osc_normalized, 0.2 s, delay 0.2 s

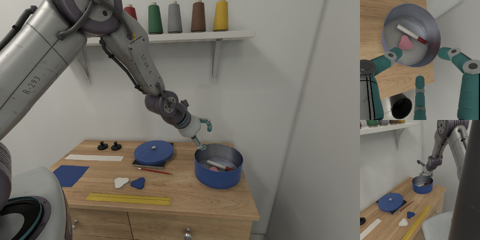R 557 40 214, 70 5 -71, 23 -96 15, 55, tips 0 -34 123, 30 17 123, -30 17 123. Camera 184 -310 494, 57 72 -39, 77 -63 -3

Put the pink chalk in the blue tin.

done
